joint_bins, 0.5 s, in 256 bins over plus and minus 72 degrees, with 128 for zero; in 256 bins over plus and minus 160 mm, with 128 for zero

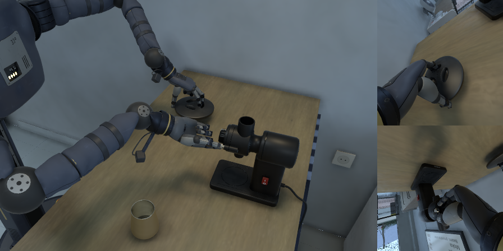R joints 59 25 -69 92 11 -54 -72, 709 -71 165, 98 -20 0, 13 66 -74, 11, tips 16 28 125, 15 64 125, 6 44 73, -10 40 66, -22 40 58. L joints 94 55 -123 108 -147 49 -91, 570 278 48, 8 1 -100, -99 -9 -8, 88, tips 14 8 124, 23 -94 125, 5 -96 126, -10 -42 56, -22 -42 51. Torso joints 731. Base. Camera 730 -697 717, -12 78 -61, 99 17 1

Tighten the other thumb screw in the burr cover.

149 132 99 128 131 132 153 26 128 128 128 128 128 128 128 128 129 128 128 128 129 127 129 128 128 128 128 128 128 128 195 128 128 128 128 128 128 128 128 128 128 128 128 128 128 128 127 128 128 128
